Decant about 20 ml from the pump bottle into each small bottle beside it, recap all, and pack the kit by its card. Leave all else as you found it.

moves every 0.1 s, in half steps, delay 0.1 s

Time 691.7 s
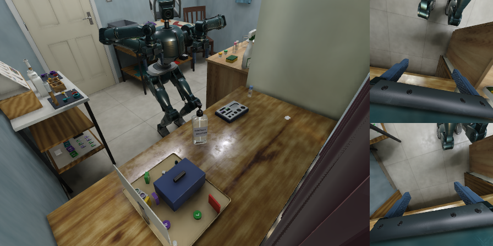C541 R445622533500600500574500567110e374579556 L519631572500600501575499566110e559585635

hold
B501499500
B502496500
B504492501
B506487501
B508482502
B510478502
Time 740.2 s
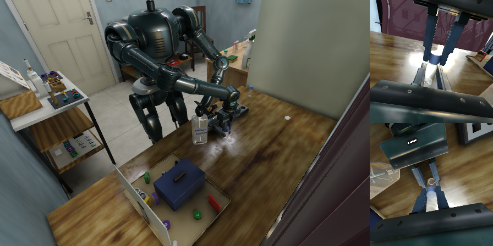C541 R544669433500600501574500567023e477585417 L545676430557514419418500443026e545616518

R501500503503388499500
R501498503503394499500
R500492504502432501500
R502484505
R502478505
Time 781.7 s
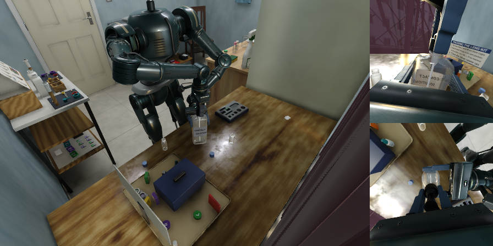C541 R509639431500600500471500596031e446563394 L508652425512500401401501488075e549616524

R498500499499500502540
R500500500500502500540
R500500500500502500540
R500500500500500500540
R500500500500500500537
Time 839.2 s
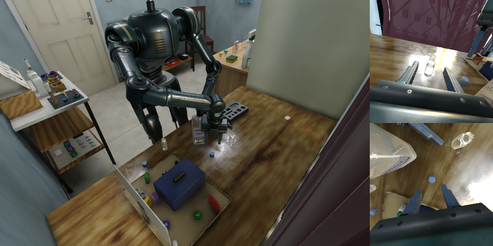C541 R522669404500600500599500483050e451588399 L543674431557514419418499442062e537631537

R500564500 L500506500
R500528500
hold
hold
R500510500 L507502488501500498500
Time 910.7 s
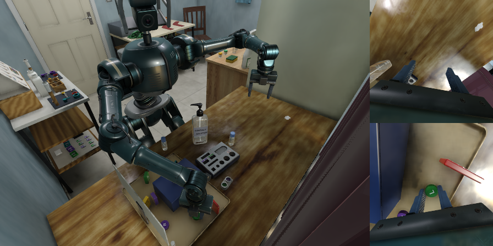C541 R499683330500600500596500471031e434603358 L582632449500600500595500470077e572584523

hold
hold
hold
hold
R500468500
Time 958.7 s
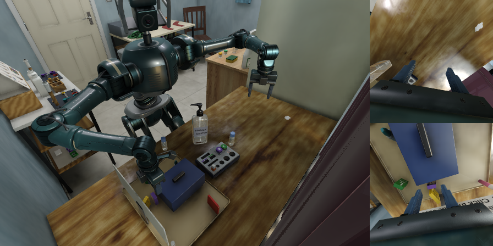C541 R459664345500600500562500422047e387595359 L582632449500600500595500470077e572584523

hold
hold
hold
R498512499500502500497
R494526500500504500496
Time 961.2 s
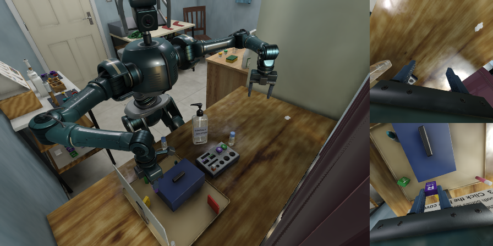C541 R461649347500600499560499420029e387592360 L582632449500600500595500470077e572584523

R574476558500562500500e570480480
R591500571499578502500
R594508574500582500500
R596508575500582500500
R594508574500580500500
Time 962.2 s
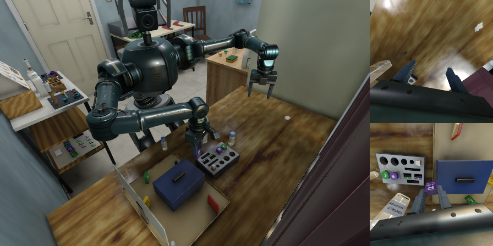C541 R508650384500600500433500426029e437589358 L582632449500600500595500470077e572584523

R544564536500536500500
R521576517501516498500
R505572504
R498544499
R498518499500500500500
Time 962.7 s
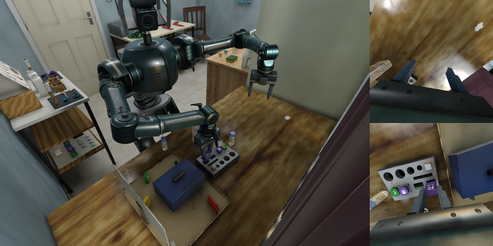C541 R513666389500600500422500438029e445598361 L582632449500600500595500470077e572584523

hold
hold
hold
hold
R501502503500498500500
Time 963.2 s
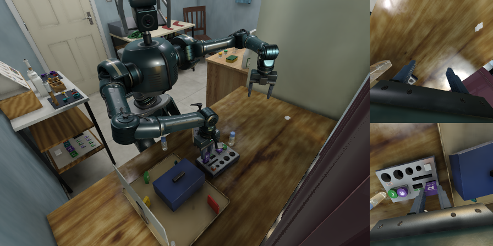C541 R513666389500600500422500438029e445598361 L582632449500600500595500470077e572584523

R501506503
R499510502
R498512499
R500512500
R500512500
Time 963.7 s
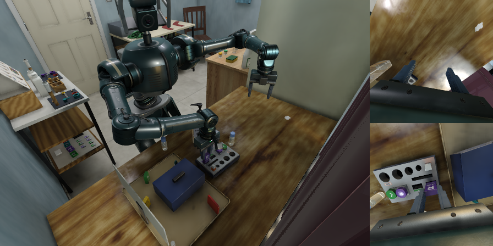C541 R513669389500600500422500437029e445599361 L582632449500600500595500470077e572584523

R500512500
R501512498
R500512500
R500512500
R500512500
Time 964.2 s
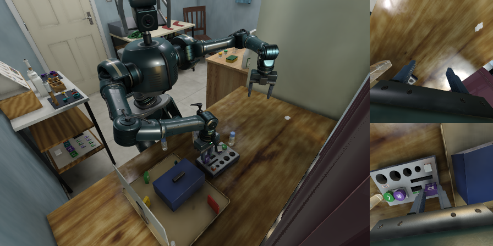C541 R513672389500600500422500437029e446601362 L582632449500600500595500470077e572584523

R500512500
R500512500
R500510500
hold
hold
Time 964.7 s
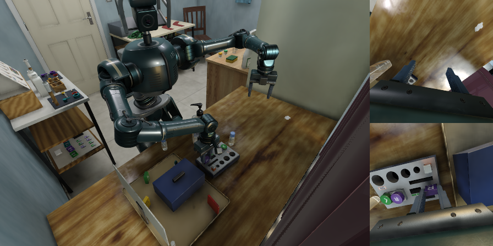C541 R514674389500600500422500437029e446602362 L582632449500600500595500470077e572584523

hold
R500500500500500500507
hold
hold
hold
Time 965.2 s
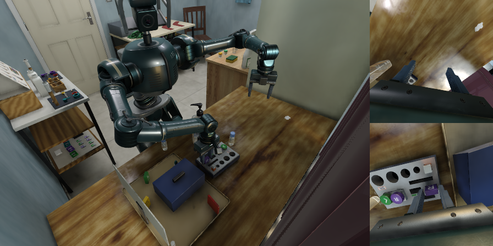C541 R514674389500600500422500437036e446602362 L582632449500600500595500470077e572584523

R500492500
R501474503
R511468511500500500497
R526480523500500500496
R537494531
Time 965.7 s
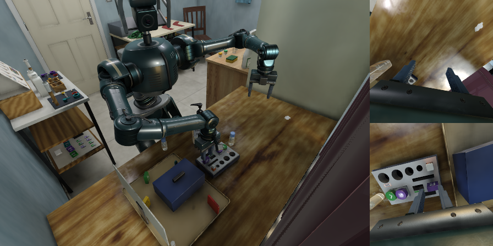C541 R517669393500600500422500437032e448600363 L582632449500600500595500470077e572584523

R542504535500500500497
R535516531
R523534519498500499497
R512538509
R507524505501500498497
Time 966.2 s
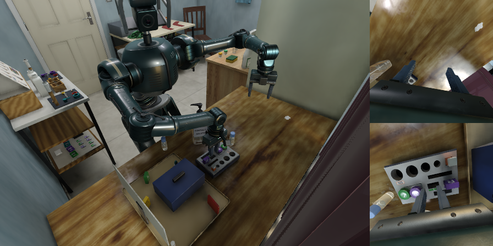C541 R523675398499600500422499437026e457603368 L582632449500600500595500470077e572584523

R505508504
R507500505500500500497
R507500505
R503500503500500500497
R498498499
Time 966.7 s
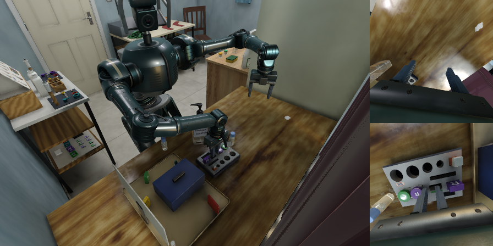C541 R525676399500600500422500437017e458604369 L582632449500600500595500470077e572584523

R495496496500500500497
R494486493
R495470496
R497464497
R498478499
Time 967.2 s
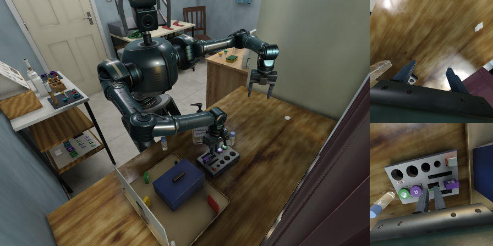C541 R523670398500600500422500437014e456602368 L582632449500600500595500470077e572584523

hold
hold
hold
hold
R495482496
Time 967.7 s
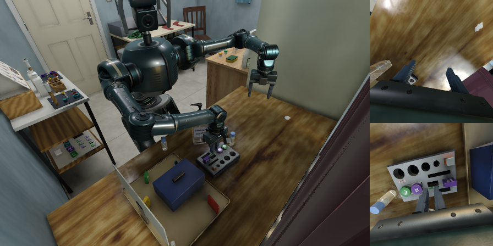C541 R523670398500600500422500437014e456601368 L582632449500600500595500470077e572584523

R485464488498504499503
R455458461490522492500e448464467
R422464436482540487500
R398474418477550487500
R393478416474552490505
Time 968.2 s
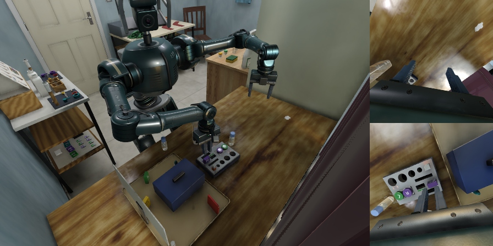C541 R509661386506599488409500458017e440594359 L582632449500600500595500470077e572584523

R393482416473552492500
R391480416472552494503
R387480414473552498500e407480490
R387480414472552500500
R387480414471552504500
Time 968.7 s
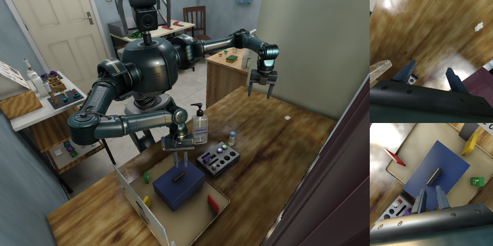C541 R480656364499593463400501504025e413589355 L582631449500600500595500470077e572583523

R387482416472552506505
R390490419473552509500
R397506427475548510500
R431538452482532508500e477512504
R466562476
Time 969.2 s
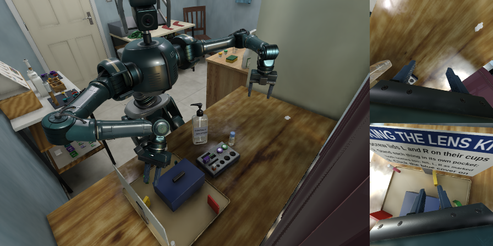C541 R454659345475582448411500545030e398591356 L582632449500600500595500470077e572584523

R492546493
R498518499
hold
R502500501
R501502498500500500497
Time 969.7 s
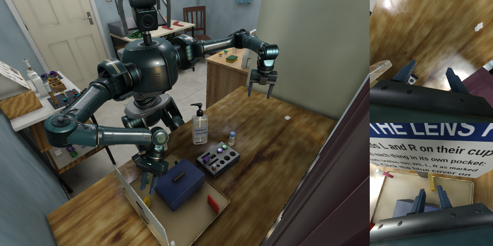C541 R453663344474582448410500545030e398593356 L582632449500600500595500470077e572584523

R498512495502498501500
R493522491502498501497
R490528488
R489530485500500500497
R489530483
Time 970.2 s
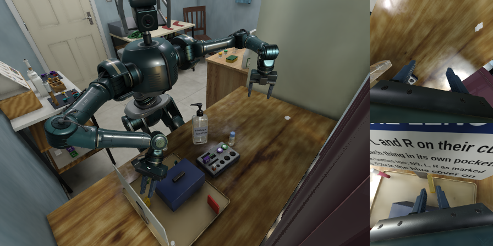C541 R451668342474582449410500544021e397595357 L582632449500600500595500470077e572584523

R491526484500500500497
R494516489
hold
R500500500
R502500501501500498497
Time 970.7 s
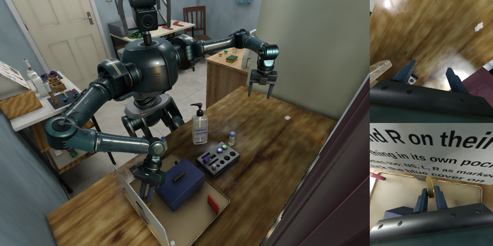C541 R450672339474582449410499544018e396596357 L582632449500600500595500470077e572584523

hold
R500500500500500500497
hold
R500500500500500500497
hold
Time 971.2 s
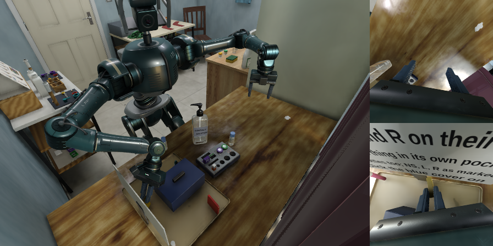C541 R450672339475582449410500544012e396596357 L582632449500600500595500470077e572584523

hold
R500500500500500500496
R500500500500500500509
hold
hold
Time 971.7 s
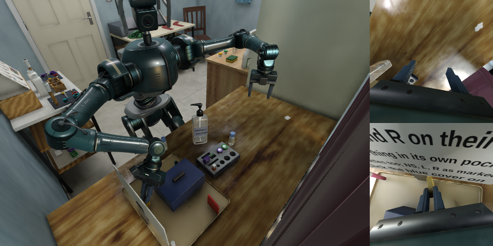C541 R450672339475582449410500544012e396596357 L582632449500600500595500470077e572584523

hold
hold
R503496503
R507490505
R513488511
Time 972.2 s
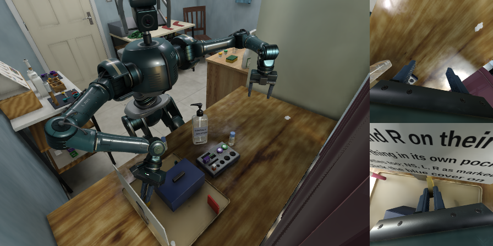C541 R451671340475582449410500544012e397596357 L582632449500600500595500470077e572584523

R516486515
R513472511
R512456509
R511440511e502474501 Le500498500
R512432513e506470500
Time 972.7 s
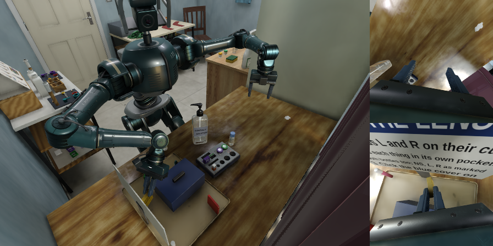C541 R454662343475582449410500544012e398593356 L582632449500600500595500470077e572584523

R515428512
R515428512
R513428511
R515432512500494500500
R535456522500460500500
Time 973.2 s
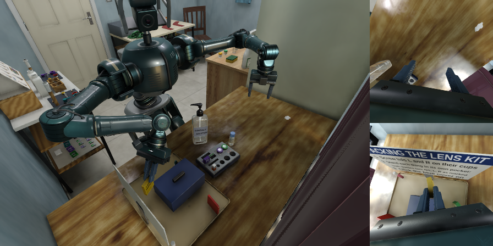C541 R458643346476582448409500542012e399586356 L582632449500600500595500470077e572583523

R555486536500426500500e497488503
R569504548500406500500e490494503
R576510555502404501500e491500501
R578514560502402501500e491506501
R577514562503404499500e489504502
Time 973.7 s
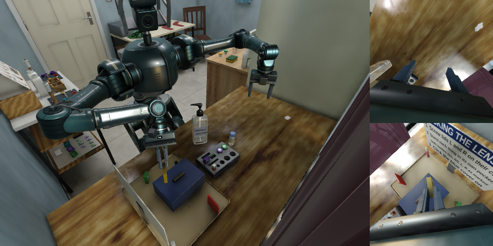C541 R477643360523582448409499458012e398585357 L582631449500600500595500470077e572583523

R575516563503402499500e486506503
R574514565501402498500e489504502
R571514568501404498500e502504501
R570512569503404499500e511500498
R570514569503402499500e527494495
